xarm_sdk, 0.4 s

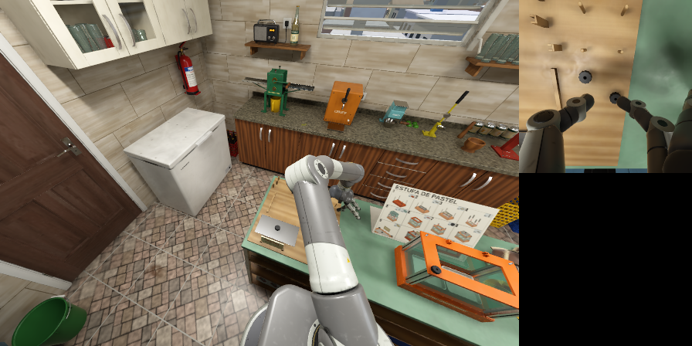R 674 -25 96, -1 -2 -100, -4 -100 2, 36, tips 0 -31 176, 30 125 157, 0 29 178, -30 125 157. Base. Camera 16 185 935, 66 24 -72, 34 -94 0
arm.set_servo_cartesian([673.7, -24.9, 96.1, 178.7, 0.5, -2.3])
arm.set_gripper_position(202)
arm.move_thumb(0.0, -30.7, 175.8)
arm.move_index(30.3, 124.8, 157.0)
arm.move_middle(0.0, 28.9, 178.4)
arm.move_ring(-30.3, 124.7, 156.9)
base.move(0.0, 0.0, 0.0)

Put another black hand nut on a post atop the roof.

arm.set_servo_cartesian([693.8, 17.9, 65.8, 178.8, 0.0, 9.6])
arm.set_gripper_position(198)
arm.move_thumb(0.0, -31.1, 175.9)
arm.move_index(30.3, 125.4, 156.2)
arm.move_middle(0.0, 29.0, 178.4)
arm.move_ring(-30.3, 124.6, 157.0)
